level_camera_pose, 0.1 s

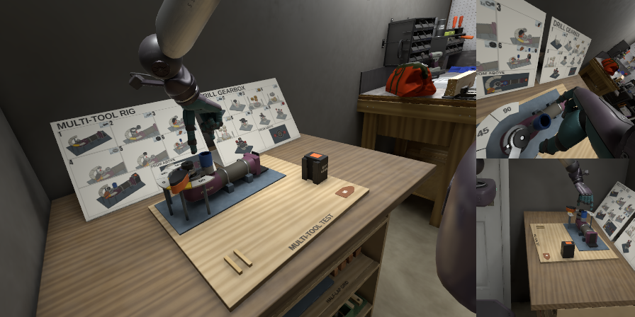R -113 190 574, 0 100 0, 36 0 93, 59, tips 16 -4 124, 15 96 126, 6 43 74, -10 40 66, -22 39 60. Base. Camera 373, -5 40 92, 99 12 0
R472548393500600500536500593059t500500500i500500500m500500500r500500500l500500500 B500500500

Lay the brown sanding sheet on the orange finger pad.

R483551392500600500524500597044t500512494i500491494l501501499
